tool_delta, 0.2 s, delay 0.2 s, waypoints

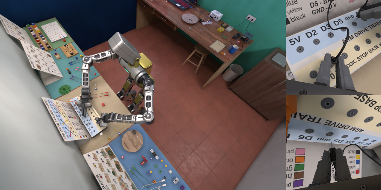R -438 1153 394, -11 67 -73, 99 -1 -15, 11. L -307 1156 330, -68 73 4, 5 0 100, 11. Base. Camera 1245, 7 88 47, 100 -8 0

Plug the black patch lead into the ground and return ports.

R509500506500500500489 L496499507499500501489 B500500500
